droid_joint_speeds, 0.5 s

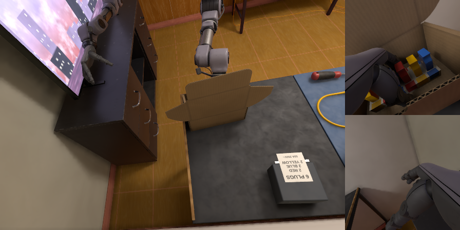R joints -28 17 128 31 -34 50, 406 -228 185, 40 75 -53, 89 -46 3, 96, tips 15 -12 123, 26 105 124, 5 106 125, -16 106 122, -40 102 103. L joints -5 3 95 -1 -47 23, 474 285 21, 12 -18 -98, -95 -31 -6, 60, tips 15 -10 125, 24 -85 126, 5 -86 126, -14 -87 122, -37 -87 109. Torso joints 555. Base. Camera 902 338 700, -48 -28 -83, -21 96 -20

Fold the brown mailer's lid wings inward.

[0.00, 0.00, 0.00, 0.00, 0.00, 0.00, 0.00, 0.000, 0.000, 0.000, 0.000, 0.000, 0.000, 0.000, 0.000, 0.000, 0.000, 0.000, 0.000, 0.000, 0.000, 0.000, -0.01, 0.01, 0.25, 0.01, -0.23, 0.00, 0.31, 0.000, 0.002, 0.000, 0.001, -0.002, 0.000, 0.000, 0.000, 0.000, 0.000, 0.000, 0.000, 0.000, 0.000, 0.000, 0.000, 0.000, 0.000, 0.000]
